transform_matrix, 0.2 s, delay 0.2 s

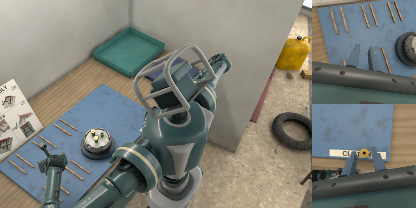R 311 -314 877, 46 11 -88, 26 -97 1, 34. L 457 263 997, 59 -30 -75, -44 -90 1, 21. Base. Camera -285 737 2233, 34 -61 -72, -82 -56 9
right matrix: 0.851 0.256 0.458 0.311 0.229 -0.967 0.115 -0.314 0.472 0.007 -0.881 0.877; gripper: 0.034
left matrix: 0.679 -0.442 0.587 0.457 -0.328 -0.897 -0.296 0.263 0.657 0.008 -0.754 0.997; gripper: 0.021
base: 0.000 0.000 0.000

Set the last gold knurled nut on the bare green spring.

right matrix: 0.851 0.255 0.459 0.319 0.229 -0.967 0.114 -0.311 0.473 0.008 -0.881 0.868
